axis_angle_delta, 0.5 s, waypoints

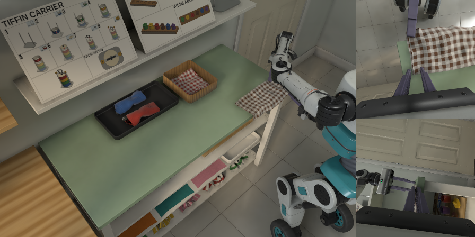R 471 23 782, 100 9 0, 0 0 -100, 7. L 589 61 795, -2 5 -100, -34 94 5, 31. Base. Camera -494 1046 1942, 63 -24 -74, -35 -94 0

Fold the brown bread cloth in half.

right rotation: -0.29 0.00 -0.96 0.1; gripper: 0.5
left position: 0.0 0.0 -0.4
base: 0.0 0.0 0.0
